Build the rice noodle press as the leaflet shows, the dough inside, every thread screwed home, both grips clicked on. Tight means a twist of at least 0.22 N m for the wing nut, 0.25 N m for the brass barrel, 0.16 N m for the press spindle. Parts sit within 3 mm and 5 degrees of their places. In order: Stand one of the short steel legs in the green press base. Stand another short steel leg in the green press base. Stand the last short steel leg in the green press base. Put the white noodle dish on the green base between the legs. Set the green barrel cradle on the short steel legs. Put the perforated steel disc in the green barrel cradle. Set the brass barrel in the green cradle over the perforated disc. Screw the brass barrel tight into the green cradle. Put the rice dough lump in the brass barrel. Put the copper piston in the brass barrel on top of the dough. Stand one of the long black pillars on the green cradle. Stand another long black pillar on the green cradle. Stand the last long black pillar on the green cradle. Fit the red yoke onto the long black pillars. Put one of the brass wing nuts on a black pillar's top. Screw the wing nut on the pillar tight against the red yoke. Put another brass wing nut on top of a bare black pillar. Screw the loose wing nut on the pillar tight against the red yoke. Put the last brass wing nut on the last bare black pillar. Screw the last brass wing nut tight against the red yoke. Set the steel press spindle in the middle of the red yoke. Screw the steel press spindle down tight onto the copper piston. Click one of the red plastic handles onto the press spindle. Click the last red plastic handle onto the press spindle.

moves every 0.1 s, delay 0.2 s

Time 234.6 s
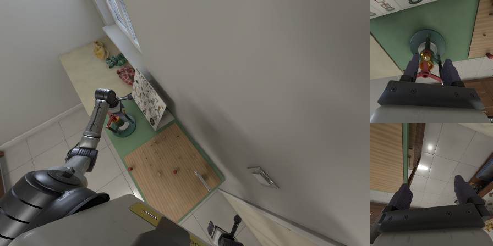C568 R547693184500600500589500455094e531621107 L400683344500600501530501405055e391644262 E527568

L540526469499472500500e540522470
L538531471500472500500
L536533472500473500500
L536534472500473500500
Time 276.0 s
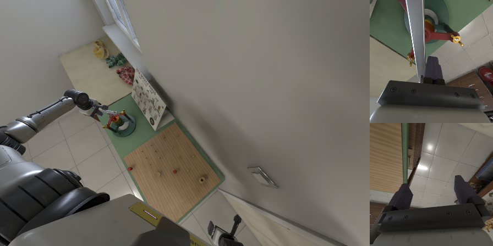C568 R547692183500600500589500455094e531621108 L367679338500600499471499404000e354597266 E527568

L501499504
hold
L501499504
hold
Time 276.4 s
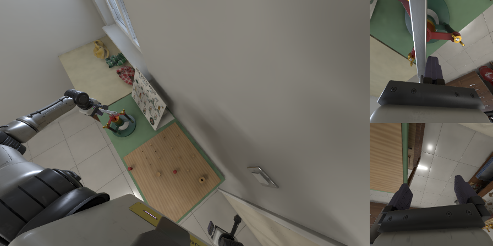C568 R547692183500600500589500455094e531621108 L367679338500600500471500404000e354597266 E527568

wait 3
L500494498
L499487492
L499473491
L502466489499500500540
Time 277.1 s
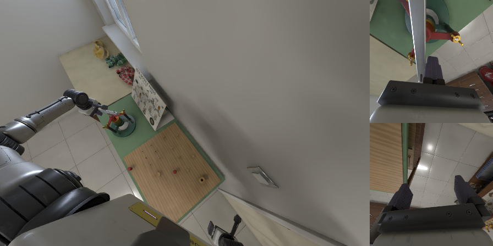C568 R547692184500600500589500455094e531621108 L367677337500600500471500404000e354596265 E527568

L511481477499500500540e495507471
L519505462500499500540e499523460
L524522453500498500540e501524460
L524527454500499500533e505526461
